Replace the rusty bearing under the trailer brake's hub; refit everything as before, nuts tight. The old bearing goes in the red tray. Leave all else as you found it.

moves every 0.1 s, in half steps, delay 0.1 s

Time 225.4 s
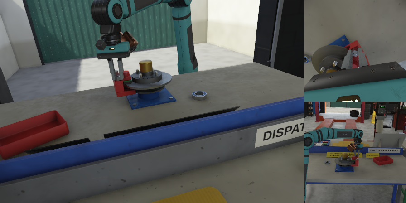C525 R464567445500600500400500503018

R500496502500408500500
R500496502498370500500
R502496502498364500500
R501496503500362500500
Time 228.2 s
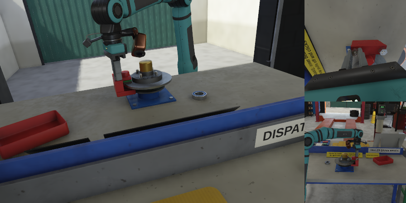C525 R464567445500600500454500589018

hold
hold
R502498501500510500500
R501498503500548500500
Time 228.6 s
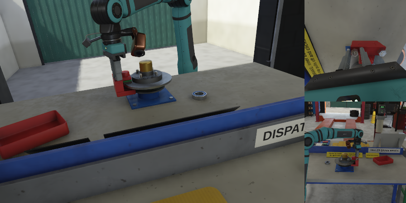C525 R463567445501600500453500588029

R501498503500592500500
R501496503500624500500
R501496502500636500500
R502496502500638500500
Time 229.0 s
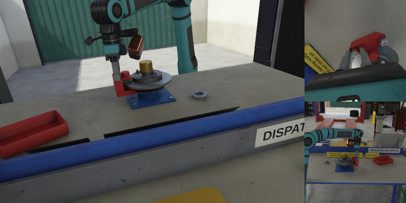C525 R463567445500600500504500600029

R501498504500638500500
R501498504500638500500
R502498503500638500500
R501496501499638501500
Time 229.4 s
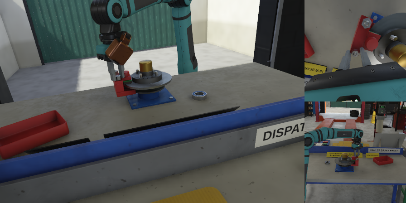C525 R464567445501600500576499564029

R501496503499638502500
R501496503499638502500
R502498502500640500500
R500498502500640500500
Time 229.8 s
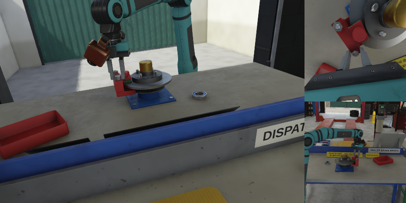C525 R464567445500600500599500487029

R500498502500638500500
R501496502500638500500
R502496503500638500500
R500496503500638500500
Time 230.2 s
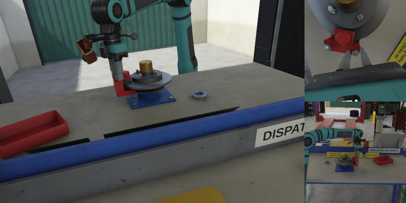C525 R464567445500600500556500417029

R501498503500638500500
R499498502500638500500
R502498502500638500500
R501496504500638500500
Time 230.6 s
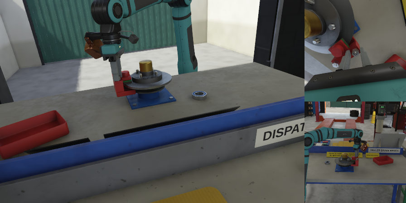C525 R464567445500600500477500403029

R501496504502638499500
R501496502502638499500
R501498501501636499500
R501498503500618500500
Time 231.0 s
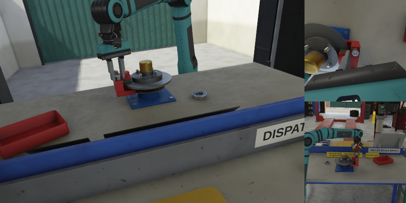C525 R464567445500600500412500452029

R501498503498594499500
R500496502498556500500
R500496502500526500500
hold
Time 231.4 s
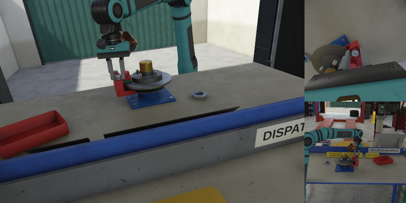C525 R463567445500600500400500503029

R502498504500500500471
hold
hold
hold
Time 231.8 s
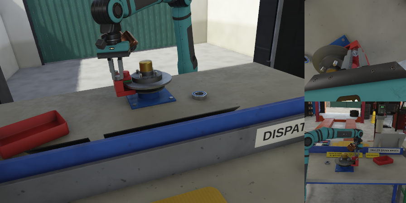C525 R464567445500600500400500503018

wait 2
R500498502500454500500
R500496502500408500500
R500496502500372500500
R502496502500366500500
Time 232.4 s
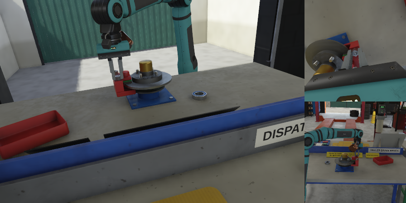C525 R464567445500600500404500471018

R501496503500364500500
R501496503500364500500
R501496504500364500500
R502494503500364500500
